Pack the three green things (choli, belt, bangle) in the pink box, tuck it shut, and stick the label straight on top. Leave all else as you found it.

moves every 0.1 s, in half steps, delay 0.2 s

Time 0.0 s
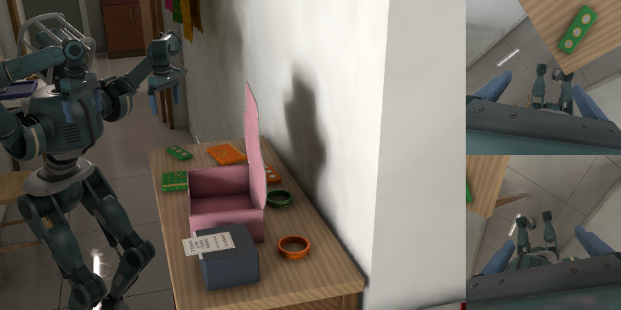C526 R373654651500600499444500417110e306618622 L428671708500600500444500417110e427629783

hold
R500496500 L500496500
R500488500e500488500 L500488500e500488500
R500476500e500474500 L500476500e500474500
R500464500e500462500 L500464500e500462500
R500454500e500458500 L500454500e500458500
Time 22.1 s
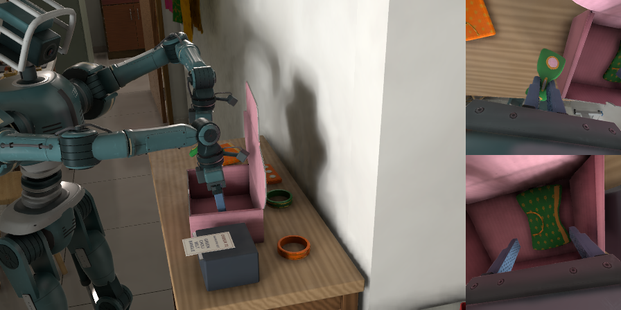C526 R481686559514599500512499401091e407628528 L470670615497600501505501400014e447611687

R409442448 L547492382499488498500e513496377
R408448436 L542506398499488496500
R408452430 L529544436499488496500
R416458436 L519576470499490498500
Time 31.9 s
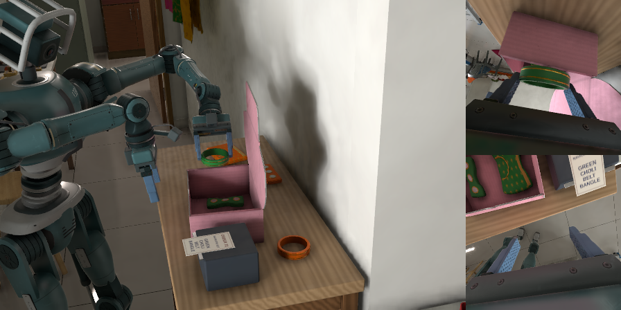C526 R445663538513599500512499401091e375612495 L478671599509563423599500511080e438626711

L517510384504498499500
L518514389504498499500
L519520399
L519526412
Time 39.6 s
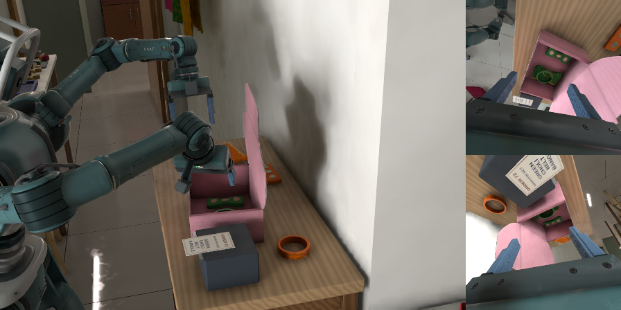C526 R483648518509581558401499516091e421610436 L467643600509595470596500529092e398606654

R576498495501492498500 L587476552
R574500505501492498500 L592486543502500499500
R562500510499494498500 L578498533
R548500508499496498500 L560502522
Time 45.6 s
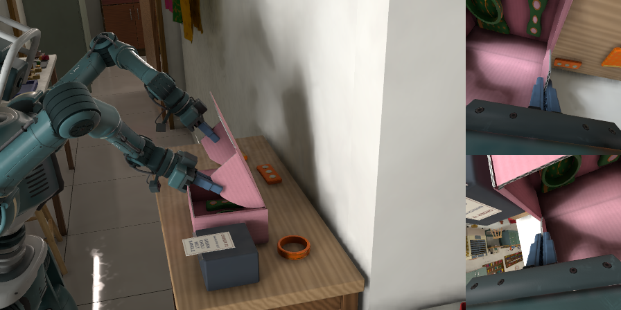C526 R484666541586550507494497600003e424589481 L480656598566575509484502599003e398602651

R493532494495496474500e527548522 L481534501505506476500e498548522
R497520495496498484500e519536508 L489524501503504488500
R501508496
hold
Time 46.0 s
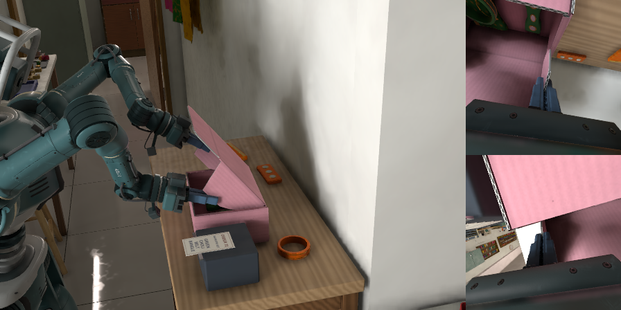C526 R481673540596527511490498599003e429598487 L475662597583555511486502599003e398612657

hold
L480494498501502504540
L457480496501502504540
R506500495 L445462488496500505540
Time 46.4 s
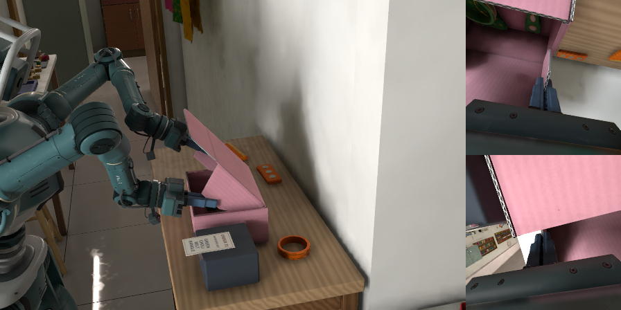C526 R481673540596525511489498599003e430600487 L475663597584553511486502599003e397614657

L448450485491492508540
L447438476486482513540e495450482
L444428465480474517540e503432468
L439418457475468520540e507426456
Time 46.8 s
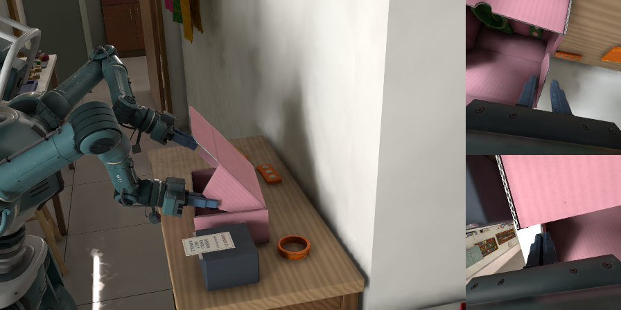C526 R481674540596527510490499599003e430600487 L464656595582556511484504599031e394611659

L443414454471462521540e508428452
L460418457471460523540e508436450
L482426461467460526537e510450453
L515436471466458525500
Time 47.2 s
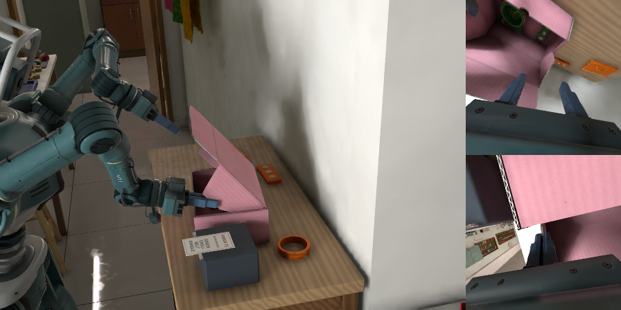C526 R481674540596527510490499599003e430600487 L451639587570569517461518590067e394596651

L544444477466456525500
L575456486465456527500
L596462492465456527500
L604468495466456525500
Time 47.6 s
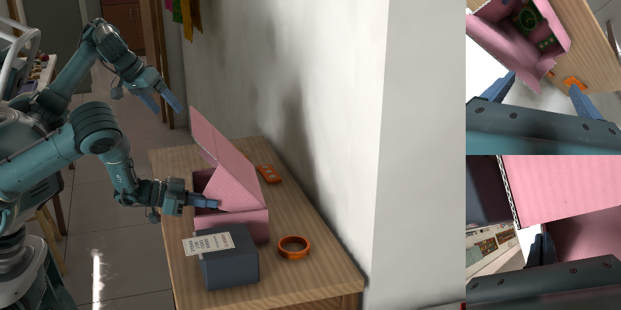C526 R481674540596527510490499599003e430600487 L453625580550585516432527568103e398588641

L599472496466456523500
L590488493466456523500
L582508490466456523500
L565536490467458522500
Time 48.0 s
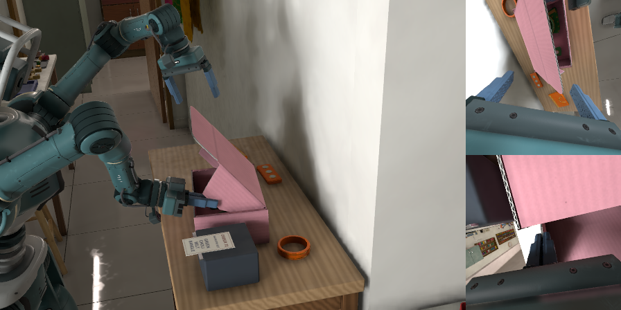C526 R481674540596527510490499599003e430600487 L473618578527596504409524534104e410589628

L550558487469458522500
L531564488471462521500
L514560487477470516500
L486546490485482508500
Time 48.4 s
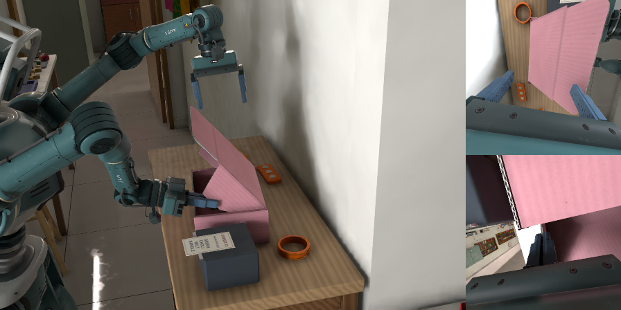C526 R481674540596527510490499599003e430600487 L488624575510598485400509498104e421596619

L461534491
L452530492498498501500e481500544
L457538492499500504500
L467550492500502508500
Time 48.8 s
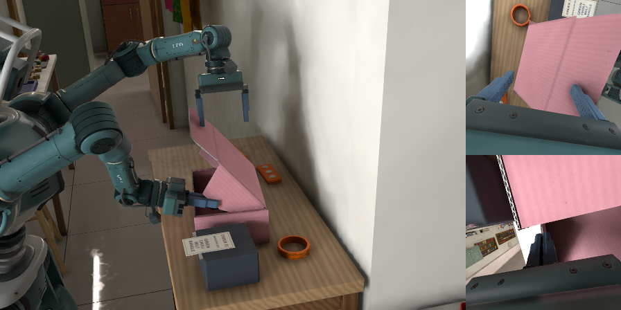C526 R481674540596526511489499599003e430600487 L486635573505597475402501483103e421602625

L476558495499502510500
L488562499499500512500
L496560501498500514500
L506558502499502516500
